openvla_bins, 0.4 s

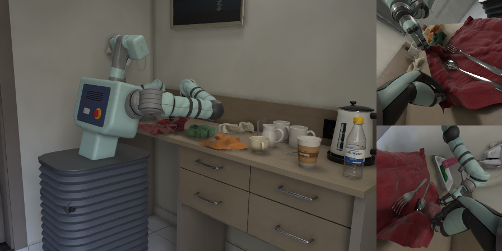R -30 -65 1988, 23 86 46, -63 -23 74, 0, tips 14 35 104, 18 42 105, 4 36 104. L -108 -49 2138, 6 96 28, -75 -13 64, 0, tips 14 -42 103, 18 -54 104, 3 -48 105. Base. Camera 1259, 2 -98 -20

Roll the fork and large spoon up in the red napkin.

128 128 128 128 128 128 0 128 128 128 128 128 128 128 128 128 118 113 118 144 133 113 1 128 128 128 128 128 128 128 128 128 128 128 128
